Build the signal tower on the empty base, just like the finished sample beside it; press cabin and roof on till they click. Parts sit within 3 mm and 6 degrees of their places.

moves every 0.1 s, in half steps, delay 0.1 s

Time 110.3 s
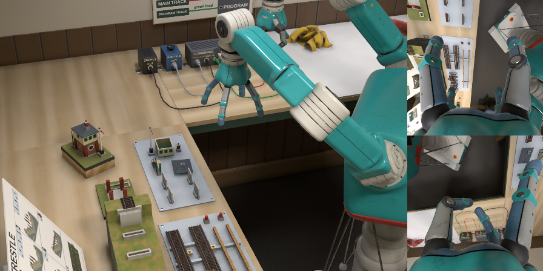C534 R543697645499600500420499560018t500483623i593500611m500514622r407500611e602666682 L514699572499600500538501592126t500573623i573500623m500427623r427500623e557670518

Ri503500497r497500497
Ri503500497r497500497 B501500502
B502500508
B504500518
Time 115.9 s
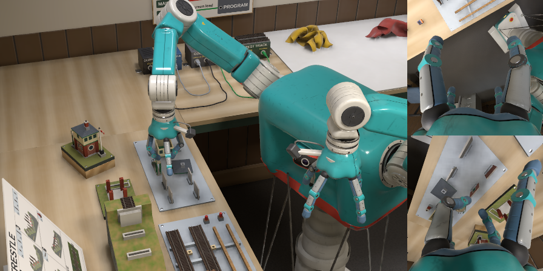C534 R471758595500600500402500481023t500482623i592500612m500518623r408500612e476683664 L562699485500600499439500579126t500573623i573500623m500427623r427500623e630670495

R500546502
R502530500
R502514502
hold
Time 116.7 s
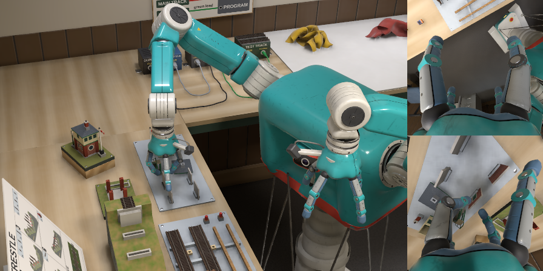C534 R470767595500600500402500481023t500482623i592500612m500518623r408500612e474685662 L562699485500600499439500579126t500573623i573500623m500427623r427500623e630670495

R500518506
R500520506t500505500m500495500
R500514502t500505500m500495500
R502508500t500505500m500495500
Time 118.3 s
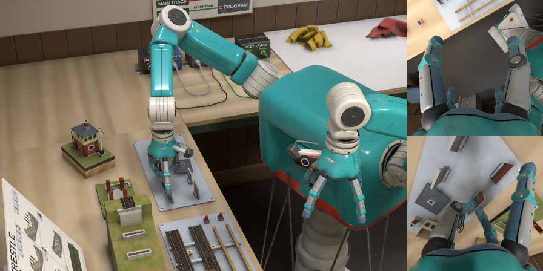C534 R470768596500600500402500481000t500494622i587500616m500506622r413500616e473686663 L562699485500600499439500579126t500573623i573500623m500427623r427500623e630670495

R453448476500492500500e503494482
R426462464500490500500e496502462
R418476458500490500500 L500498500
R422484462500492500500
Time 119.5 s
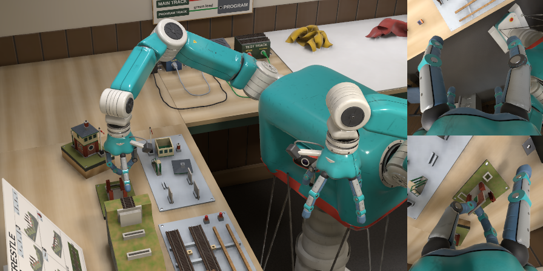C534 R443758582500600500404500472000t500494622i585500618m500506622r415500618e471691648 L562699485500600499439500579126t500573623i573500623m500427623r427500623e630670495

hold
hold
hold
R500500502500502500500
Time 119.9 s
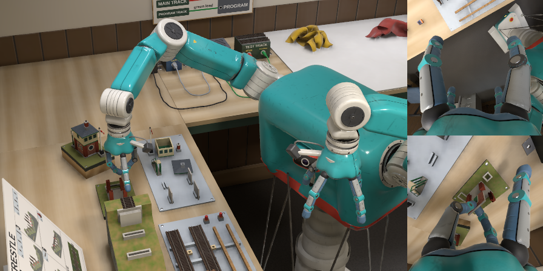C534 R443757582500600500404500472000t500494622i585500618m500506622r415500618e471691648 L562699485500600499439500579126t500573623i573500623m500427623r427500623e630670495

R500502504500506500500
R500504504500508500500
R502504504
R502504502
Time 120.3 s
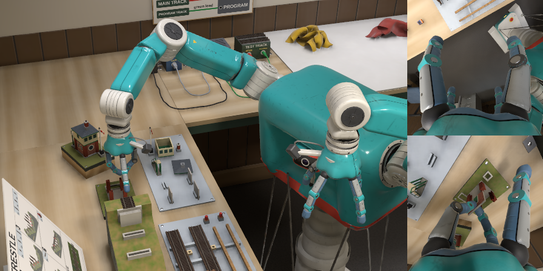C534 R443759582500600500403500476000t500494622i585500618m500506622r415500618e470691648 L562699485500600499439500579126t500573623i573500623m500427623r427500623e630670495

R502504500
R502504500
R502506502
R500506502
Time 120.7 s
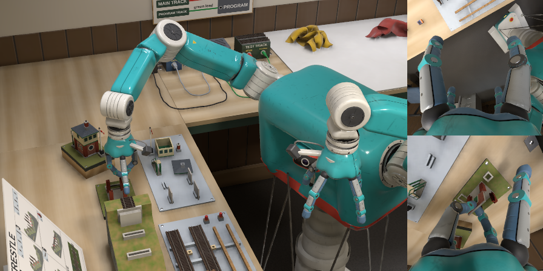C534 R443760582500600500403500476000t500494622i585500618m500506622r415500618e470692648 L562699485500600499439500579126t500573623i573500623m500427623r427500623e630670495

hold
R502496500
R502496500
hold
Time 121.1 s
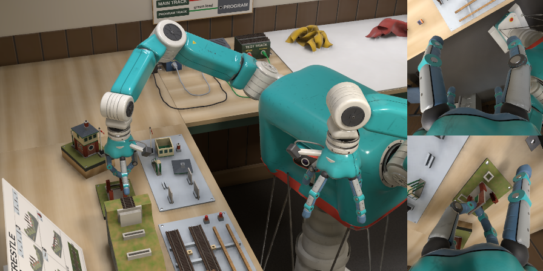C534 R443760583500600500403500476000t500495622i585500618m500506622r415500618e470692648 L562699485500600499439500579126t500573623i573500623m500427623r427500623e630670495

hold
hold
hold
R502510500500498502500
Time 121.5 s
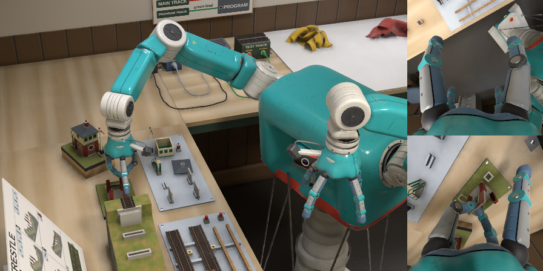C534 R443760583500600500403500476000t500495622i585500618m500506622r415500618e470692648 L562699485500600499439500579126t500573623i573500623m500427623r427500623e630670495

R502524500500496502500
R502534500498494502500
R502534498498492502500
R502528500
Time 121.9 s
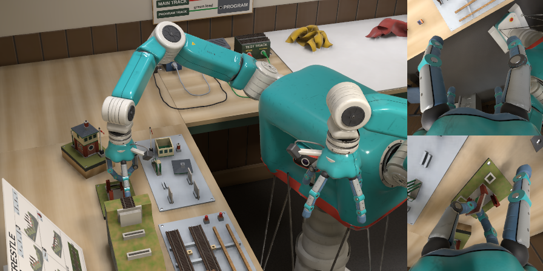C534 R443765583499600500404499473000t500495622i585500618m500506622r415500618e469693648 L562699485500600499439500579126t500573623i573500623m500427623r427500623e630670495

R502532500500496500500
R502524500
hold
hold
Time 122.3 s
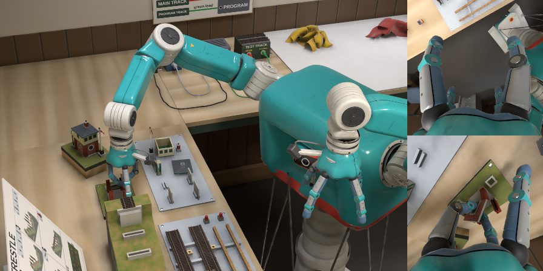C534 R443768582498600499405497470000t500495622i585500618m500506622r415500618e469695648 L562699485500600499439500579126t500573623i573500623m500427623r427500623e630670495

R500510502t500505497m500492496
Rt500499500m500499500
R500508502t500498500m500501500
R500502502t500497500m500502500
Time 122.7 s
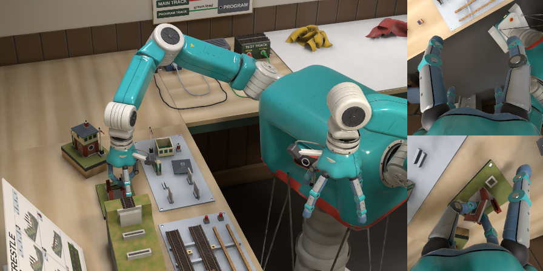C534 R443769582498600499405498470000t500494622i585500618m500507623r415500618e468695648 L562699485500600499439500579126t500573623i573500623m500427623r427500623e630670495

R502484500t500497500m500504500
R502466502t500492500i503500498m500509500r497500498
R505450514t500489501i505500496m500511501r495500496
R510440532e514468535
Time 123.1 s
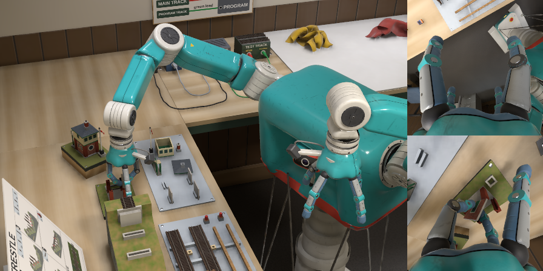C534 R443765583498600499405498470011t500488622i586500617m500512622r414500617e469693650 L562699485500600499439500579126t500573623i573500623m500427623r427500623e630670495

R519444565i509500493r491500493
R529456595502500498500
R532466612t500499500
R534470616i503500497r497500497
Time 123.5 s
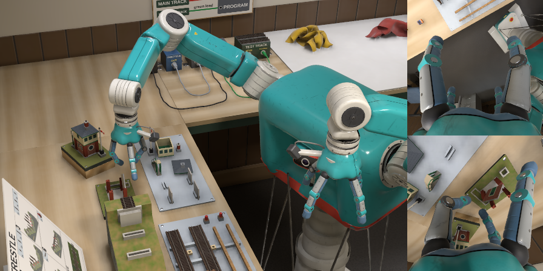C534 R447755598499600499405498470025t500481623i593500612m500519623r407500612e473688669 L562699485500600499439500579126t500573623i573500623m500427623r427500623e630670495

R536472618i502500498r498500498e534506618
R534474616502500498500i502500498r498500498
R532486606
R527502595502500498500
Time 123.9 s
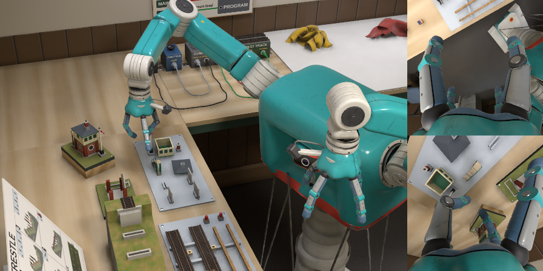C534 R454749623499600499405499470026t500480623i595500609m500519623r405500609e480692694 L562699485500600500439500579126t500573623i573500623m500427623r427500623e630670495

R519526565
R510544534
R503544512
R500532504
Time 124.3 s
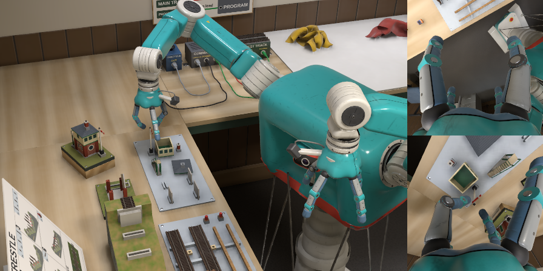C534 R458756635500600500405500470026t500480623i596500609m500519623r404500609e483698703 L562699485500600499439500579126t500573623i573500623m500427623r427500623e630670495

R502516500
hold
hold
hold
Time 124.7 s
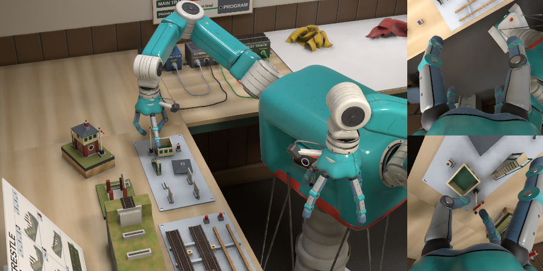C534 R458760635500600500405500470026t500480623i596500609m500519623r404500609e483699703 L562699485500600499439500579126t500573623i573500623m500427623r427500623e630670495

hold
R500508500t500505500m500494500
R500520498
R500522498t500505500
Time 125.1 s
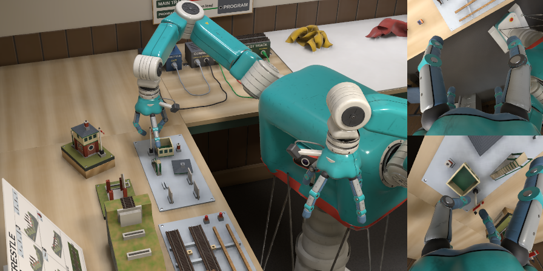C534 R458761635500600500405500470022t500483623i596500609m500517624r404500609e483699702 L562699485500600499439500579126t500573623i573500623m500427623r427500623e630670495

R500516500t500505500m500494499
R502508502t500505500m500494500
Rt500505500
Rt500505500m500495500
